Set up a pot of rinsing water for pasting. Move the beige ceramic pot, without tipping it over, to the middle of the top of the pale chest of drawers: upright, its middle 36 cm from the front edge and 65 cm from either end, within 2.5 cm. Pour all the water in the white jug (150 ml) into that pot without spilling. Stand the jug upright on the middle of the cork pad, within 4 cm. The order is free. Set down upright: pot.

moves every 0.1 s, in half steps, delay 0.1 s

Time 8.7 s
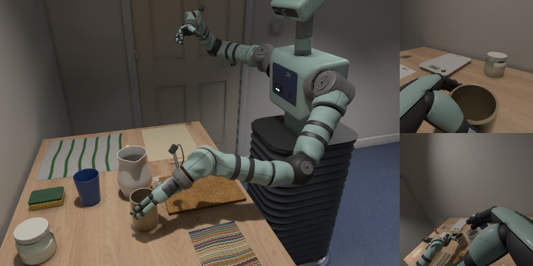C527 R493550545548532419414500449081t513490603i518589604m503590605e520578648 L461638413433568528538500592081t513508604i518414605m503414605e572624433

Lt500494500i500501500m500505500
Li500499500m500505500
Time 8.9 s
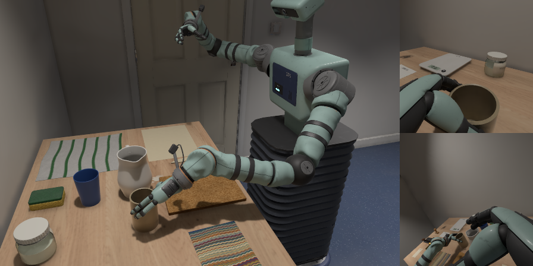C527 R493550545548532419414500449081t513490603i518589604m503590605e520578648 L461638413433569528538500592076t513505604i518417605m504416605e572624433

Lt500495500m500505500
Lt500494500m500505500
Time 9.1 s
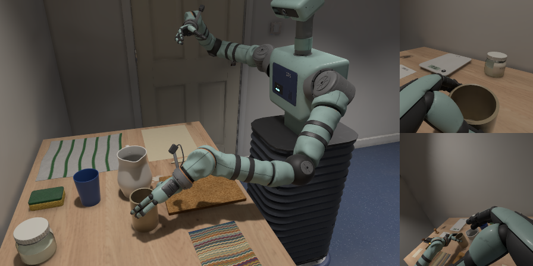C527 R493550545548532419414500449081t513490603i518589604m503590605e520578648 L461638413433569528538500592073t513502604i518414605m504419605e572624433

L502496501t500498500m500501500
L502490501t500484501i500511503m500504500
L502482501t501469498i499521503m500510499
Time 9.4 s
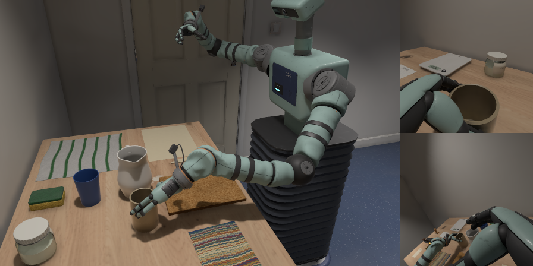C527 R493550545548532419414500449081t513490603i518589604m503590605e520578648 L461638413433569528538500592072t513501604i518413605m504420605e572624433

L502474501t503458494i499528502m500514499
L504468501i499524502m500514499
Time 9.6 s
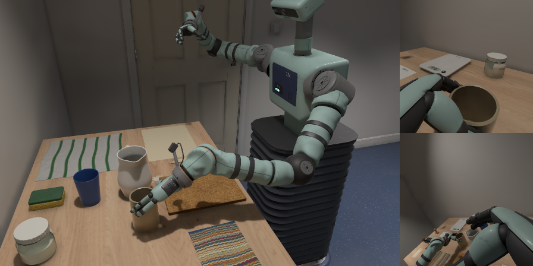C527 R493550545548532419414500449081t513490603i518589604m503590605e520578648 L461637413433569528538500592069t512500604i518417606m503421605e572624433

L504468501t505458493i500521501m500515499
L504476501i500520501
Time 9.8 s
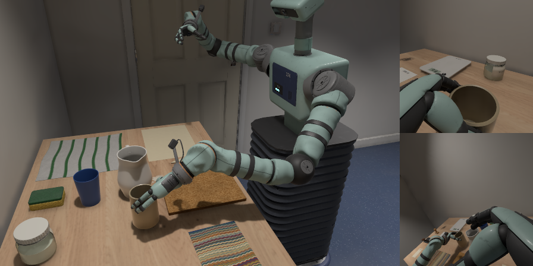C527 R493550545548532419414500449081t513490603i518589604m503590605e520578648 L461634413433569528538500592066t511499605i517420607m503421605e572623433

hold
L502492499
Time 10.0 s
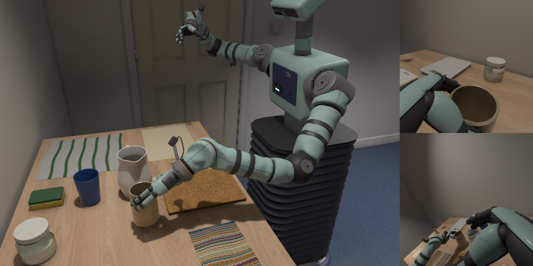C527 R493550545548532419414500449081t513490603i518589604m503590605e520578648 L461632413433569528538500592066t512499605i518421607m503421605e572622432

hold
hold
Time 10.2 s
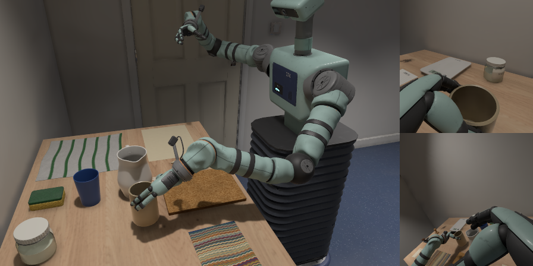C527 R493550545548532419414500449081t513490603i518589604m503590605e520578648 L461632413433569528538500592066t512499605i518421607m503421605e571622432

L499494498502500501500
L494496495503502503500
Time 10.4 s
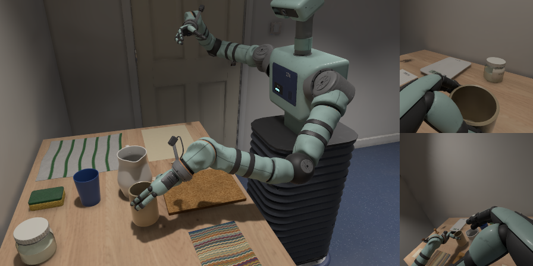C527 R493550545548532419414500449081t513490603i518589604m503590605e520578648 L461632413433568528538499592066t512499605i517421607m503421605e571622432

L490500495503504503500
L488504493505506503500
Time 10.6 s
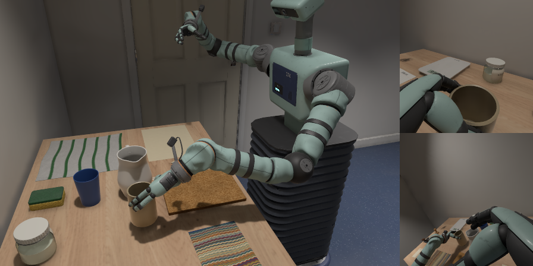C527 R493550545548532419414500449081t513490603i518589604m503590605e520578648 L460632412432567529539499592066t512499605i518421607m503421605e571622432

L492510494505504503500
L497514497503502503500
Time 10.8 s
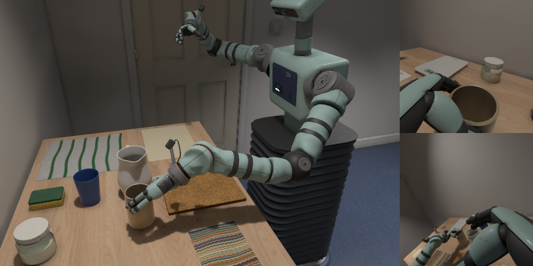C527 R493550545548532419414500449081t513490603i518589604m503590605e520578648 L458633412432566532541497591066t512499605i518421607m503421605e570621432

L499516498
L502512499
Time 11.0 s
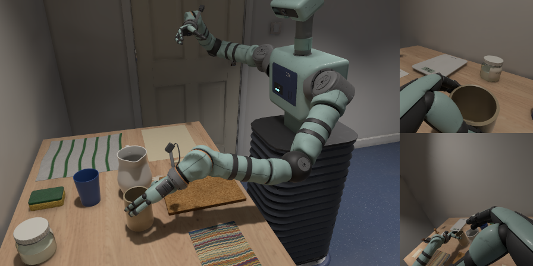C527 R493550545548532419414500449081t513490603i518589604m503590605e520578648 L457636411432565534542497591066t512499605i518421607m503421605e569621433

L502508501
L503504503
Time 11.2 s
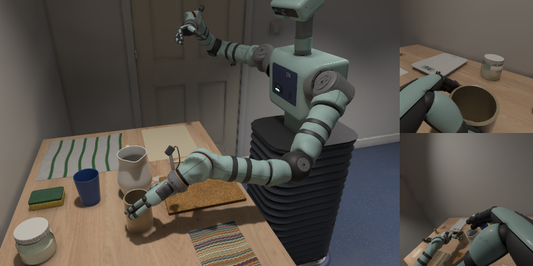C527 R493550545548532419414500449081t513490603i518589604m503590605e520578648 L457637411432565534542497591066t512499605i518421607m503421605e569621433

hold
hold
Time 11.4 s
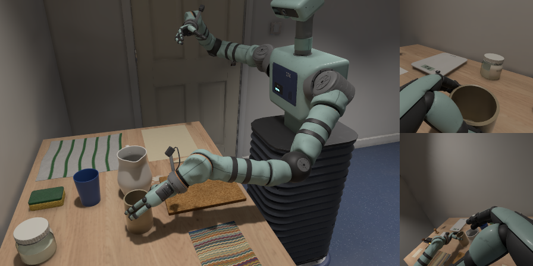C527 R493550545548532419414500449081t513490603i518589604m503590605e520578648 L457638411432565534542497591066t512499605i518421607m503421605e569622433

hold
L502498499t504468496i499515501m500511499
Lt501489501i500505501m500504500
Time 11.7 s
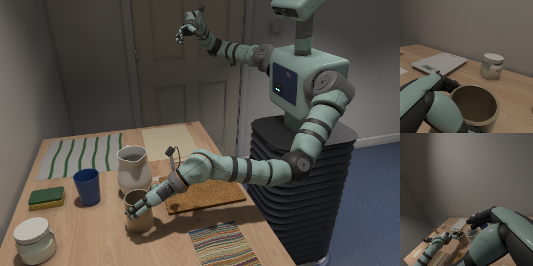C527 R493550545548532419414500449081t513490603i518589604m503590605e520578648 L457638411432565534542497591066t512499605i518421607m503421605e569622434

Lt499500500i500499500m500499500
Lt499501500i500499500m500498500
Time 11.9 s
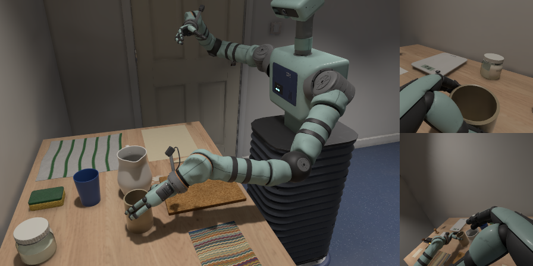C527 R493550545548532419414500449081t513490603i518589604m503590605e520578648 L457638411432565534542497591067t513500604i518420607m503421605e569622434

Lt499501500i500499500m500498500
Li500498500m500497500
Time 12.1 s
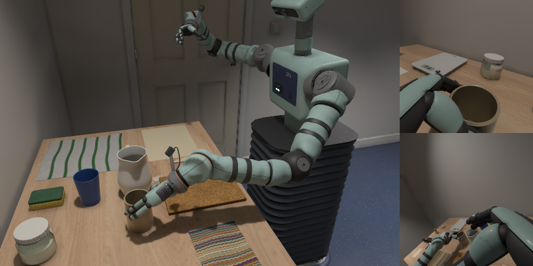C527 R493550545548532419414500449081t513490603i518589604m503590605e520578648 L457638411432565534542497591070t513502604i518419606m503421605e569622434

Lt500504500i500494498m500493500
Lt500511497i500486493m500488498
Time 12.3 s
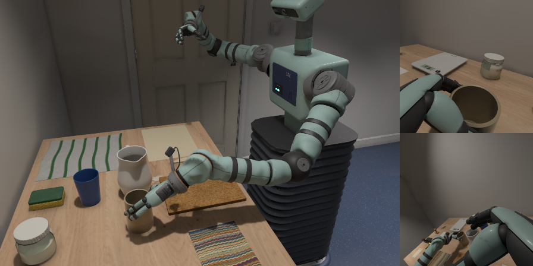C527 R493550545548532419414500449081t513490603i518589604m503590605e520578648 L457638411432565534542497591073t512504604i518417606m503419605e569622434

Lt498517493i500480488m500484495
Lt500515492i500479486m500485493
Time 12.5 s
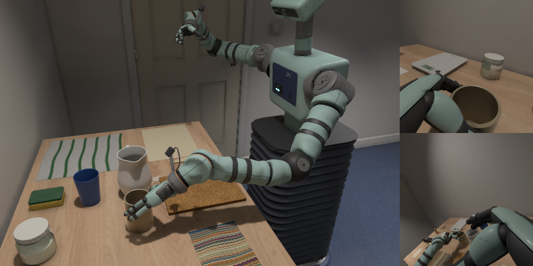C527 R493550545548532419414500449081t513490603i518589604m503590605e520578648 L457638411432565534542497591081t512508604i518414605m503413605e569622434

Lt499509495i500489492
Li500498498
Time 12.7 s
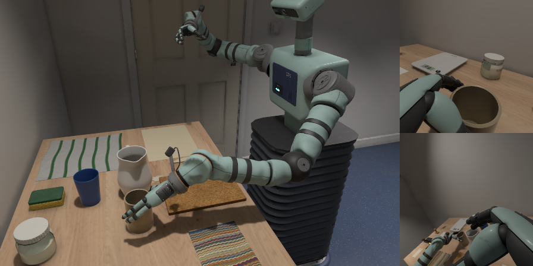C527 R493550545548532419414500449081t513490603i518589604m503590605e520578648 L457638411432565534542497591081t511519599i518400597m503403601e569622434

Lt501501499i500503503
L506494498
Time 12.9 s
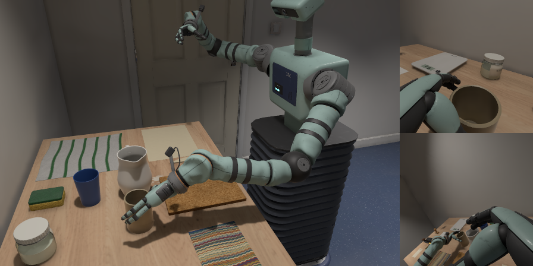C527 R493550545548532419414500449081t513490603i518589604m503590605e520578648 L457638411432565534542497591081t511522597i518395594m503399598e569622434

L513488496
L524476491
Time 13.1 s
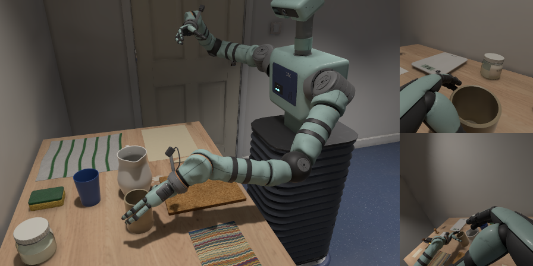C527 R493550545548532419414500449081t513490603i518589604m503590605e520578648 L457638411432565534542497591081t512522597i518397596m503398598e570622433

L537464485
L548454486501500502500
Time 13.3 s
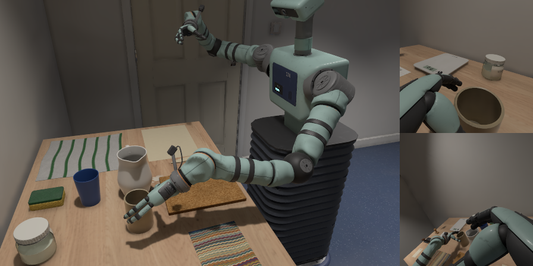C527 R493550545548532419414500449081t513490603i518589604m503590605e520578648 L460636410432565534542497591081t513523596i518399597m503398598e572622432

L554450493500496506500
L553454516501492512500
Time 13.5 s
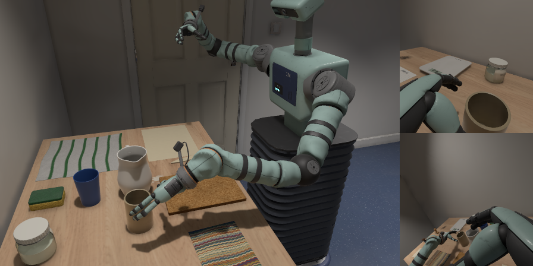C527 R493550545548532419414500449081t513490603i518589604m503590605e520578648 L465631408431564534542497591081t513523596i518399597m503398598e576622429

L545464541503488518500e541532505
L530480566505484524500
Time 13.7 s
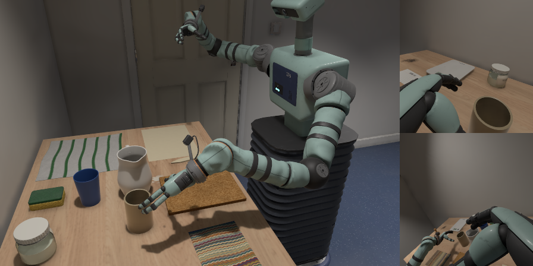C527 R493550545548532419414500449081t513490603i518589604m503590605e520578648 L471626409428561531539499592081t513523596i518399597m503398598e581624428

L516492585506480527500
L503502589506478529500
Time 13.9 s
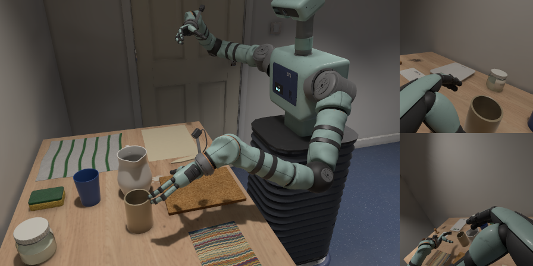C527 R493550545548532419414500449081t513490603i518589604m503590605e520578648 L474624416421555528533500594081t513523596i518399597m503398598e585630431

L494510587505478532500
L490514586505478532500e488560601
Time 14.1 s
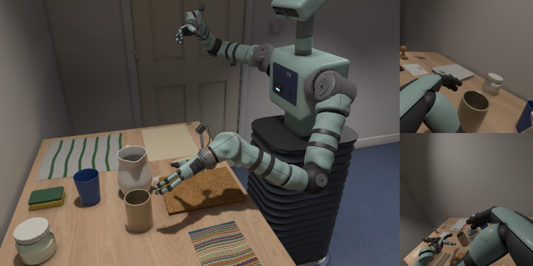C527 R493550545548532419414500449081t513490603i518589604m503590605e520578648 L474624425413545522525501597081t513523596i518399597m503398598e585638440

L489514584505478532500e486548602
L489514576504480528500e488534595
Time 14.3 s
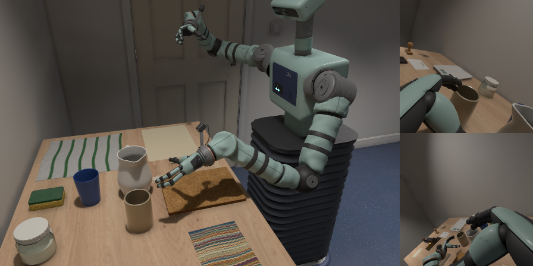C527 R493550545548532419414500449081t513490603i518589604m503590605e520578648 L473625432408537517518502598081t513523596i518399597m503398598e584645451

L490510565505484524500e489522582
L494506545503488518500
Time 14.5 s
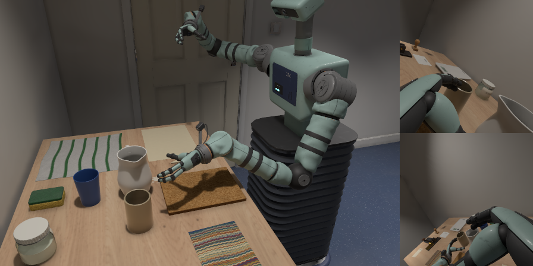C527 R493550545548532419414500449081t513490603i518589604m503590605e520578648 L471627443403523508508501600081t513523596i518399597m503398598e583649461

L497504526501492510500
L499500511
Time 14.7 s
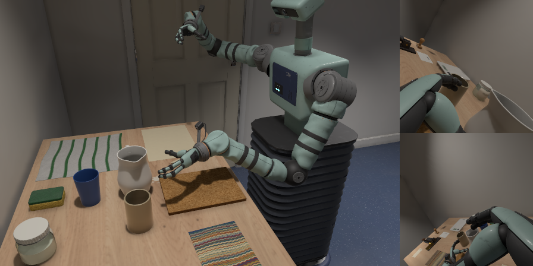C527 R493550545548532419414500449081t513490603i518589604m503590605e520578648 L470627448402518504505500600081t513523596i518399597m503398598e582651469

L502498501501500502500
L503498497
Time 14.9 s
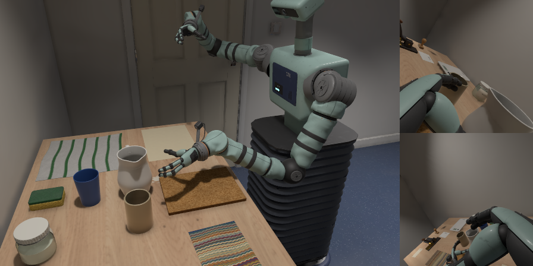C527 R493550545548532419414500449081t513490603i518589604m503590605e520578648 L470628450401515502502500600081t513523596i518399597m503398598e581651471

hold
hold
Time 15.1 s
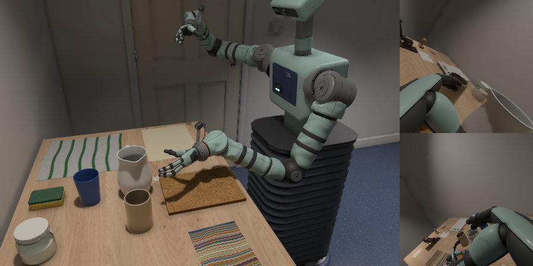C527 R493550545548532419414500449081t513490603i518589604m503590605e520578648 L470628450401514502502500600081t513523596i518399597m503398598e582651471

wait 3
L501498498
hold
hold
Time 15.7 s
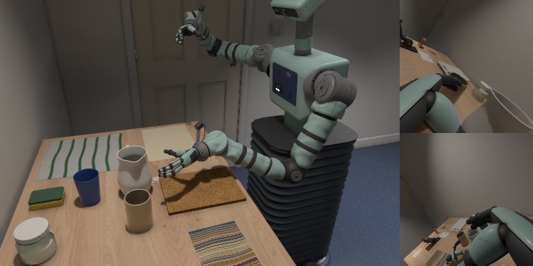C527 R493550545548532419414500449081t513490603i518589604m503590605e520578648 L470628450401514502502500600081t513523596i518399597m503398598e582651470

hold
L496498499
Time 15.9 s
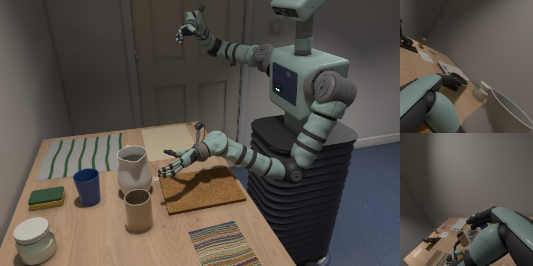C527 R493550545548532419414500449081t513490603i518589604m503590605e520578648 L470628450401514502502500600081t513523596i518399597m503398598e582651470

L487498500
L473500500
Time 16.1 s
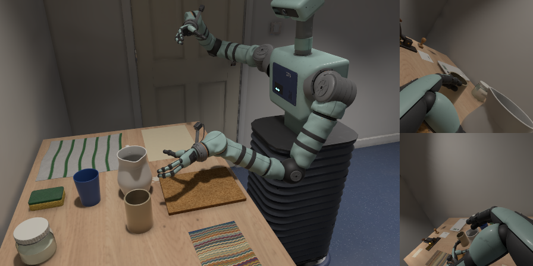C527 R493550545548532419414500449081t513490603i518589604m503590605e520578648 L469628450401514502502500600081t513523596i518399597m503398598e581651470

L458502500
L449502498e454476499
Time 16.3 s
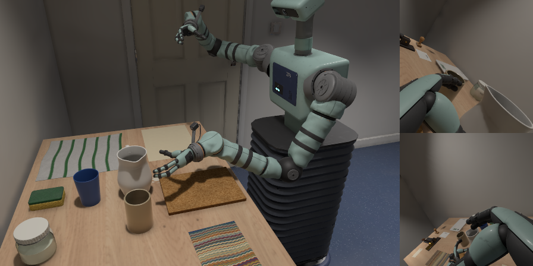C527 R493550545548532419414500449081t513490603i518589604m503590605e520578648 L465628450401514502502500600081t513523596i518399597m503398598e578649471

L446502499e451472497
L450502500e454472499
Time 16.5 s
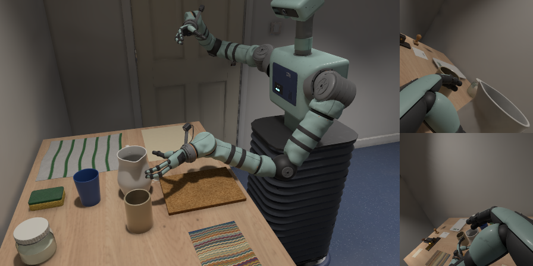C527 R493550545548532419414500449081t513490603i518589604m503590605e520578648 L458629450401514502502500600081t513523596i518399597m503398598e574647471

L460502499e461474501
L470500498500498500500e469478501
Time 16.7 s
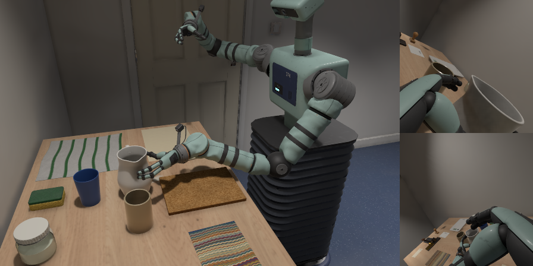C527 R493550545548532419414500449081t513490603i518589604m503590605e520578648 L453630450401514502502500600081t513523596i518399597m503398598e569644471

L479500500
L487500500
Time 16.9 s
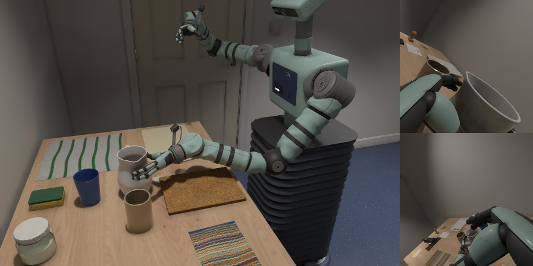C527 R493550545548532419414500449081t513490603i518589604m503590605e520578648 L449630450401514501501500600081t513523596i518399597m503398598e565642471

L494498500
hold
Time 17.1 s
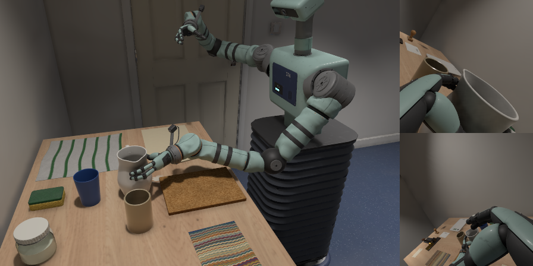C527 R493550545548532419414500449081t513490603i518589604m503590605e520578648 L448630450401514501501500600081t513523596i518399597m503398598e564640471

hold
hold
L503496497501502502500t500496503i500506504m500505503
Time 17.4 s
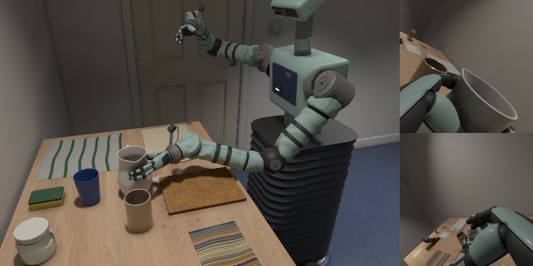C527 R493550545548532419414500449081t513490603i518589604m503590605e520578648 L448630450401514501501500600081t513523596i518399597m503398598e563640471

Lt500495503
Li500507504m500505503
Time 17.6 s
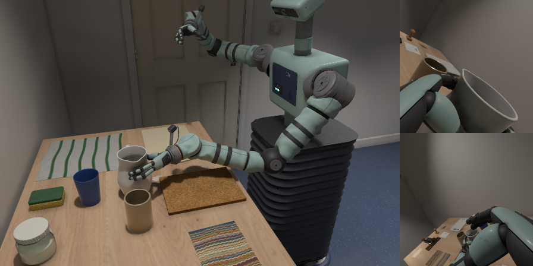C527 R493550545548532419414500449081t513490603i518589604m503590605e520578648 L448630450401514502502500600081t512521598i518401599m503401599e563640471

L502496499i500507504m500504503
Lt500498501i500507504m500504503
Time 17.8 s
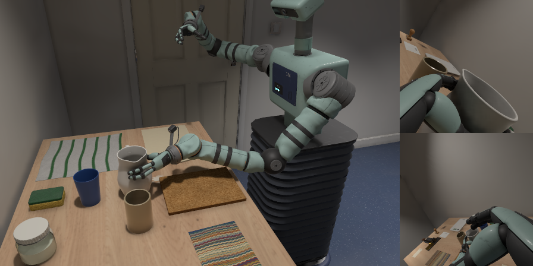C527 R493550545548532419414500449081t513490603i518589604m503590605e520578648 L448630450401513502502500600081t513518599i518405601m503403601e563640471

Li500507503m500504503
Lt500498501i500506502m500505503
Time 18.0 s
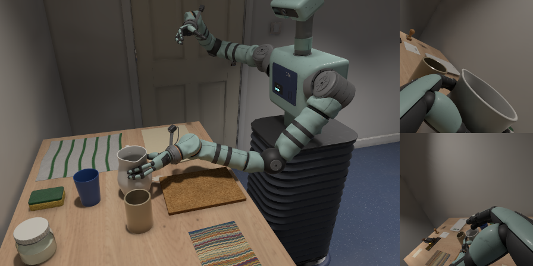C527 R493550545548532419414500449081t513490603i518589604m503590605e520578648 L448630450401513502502500600081t513517600i518409603m503406603e563640471

Lt500497502i500501500m500506502
Lt500496502i500498499m500506501
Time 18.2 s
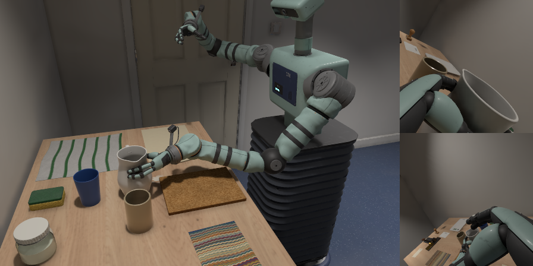C527 R493550545548532419414500449081t513490603i518589604m503590605e520578648 L448630449401513502502500600081t513516600i518412604m503409605e563640471

Lt500495503m500506500
Lt500495502i500498499m501500500
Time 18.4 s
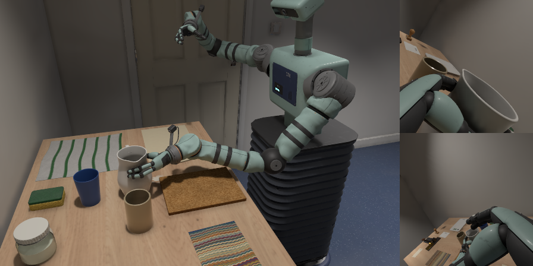C527 R493550545548532419414500449081t513490603i518589604m503590605e520578648 L448630450401513502502500600081t512514602i518410604m503411605e563640471

Lt500493502i500503501m500503501
Lt501478504i500513503m500509501
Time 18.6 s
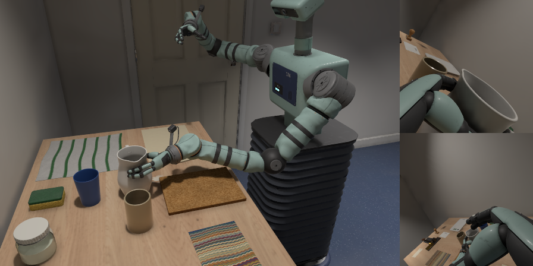C527 R493550545548532419414500449081t513490603i518589604m503590605e520578648 L448630450401513502502500600081t512514602i518410603m503411605e563640471

Lt501465502i499523504m500516501
L501494498t501462501i499524503m500518501
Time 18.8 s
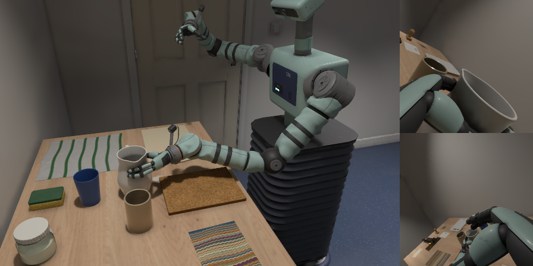C527 R493550545548532419414500449081t513490603i518589604m503590605e520578648 L448630450401513502502500600081t513510603i518413604m503411605e563640471

L501488498t501459501i499529503m500524499
L503480497t501457501
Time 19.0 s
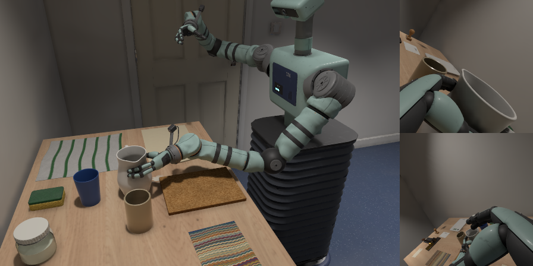C527 R493550545548532419414500449081t513490603i518589604m503590605e520578648 L448630450401514502502500600081t513509603i517413604m503411605e563640471

L504470499t502456501
L504466501
